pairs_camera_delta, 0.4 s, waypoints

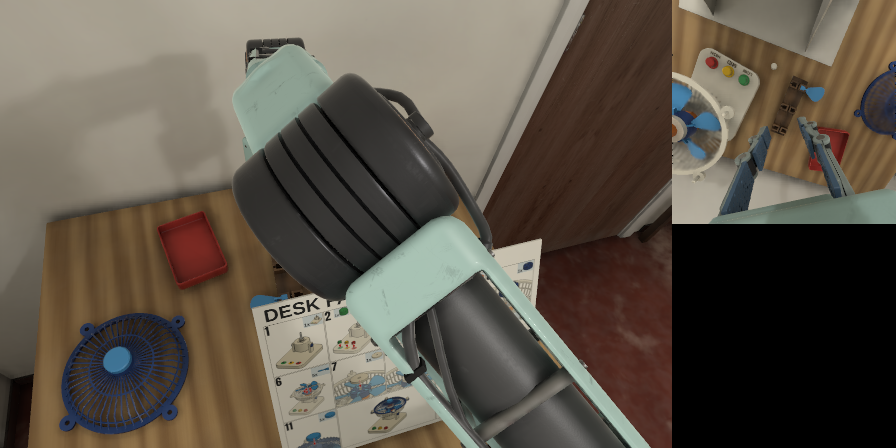R -82 -21 775, -4 59 81, -63 61 -48, 50. Base. Camera 807, 4 -58 -81

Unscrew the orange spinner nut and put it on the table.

position x=+82 y=-58 z=+29 rotation rx=-1.1 ry=+15.7 rz=+21.3 grip=-1 | base forward=+0 left=+0 turn_left=+0.0
